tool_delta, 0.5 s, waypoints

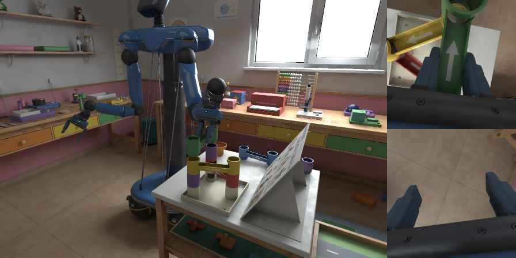R -789 489 1340, -51 79 -34, -83 -56 -5, 94. L 37 318 820, -25 87 -43, -86 0 51, 34. Base. Camera 543, 0 32 95, 100 0 0

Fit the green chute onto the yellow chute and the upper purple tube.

R500500500 L488500520500500500466 B500500500
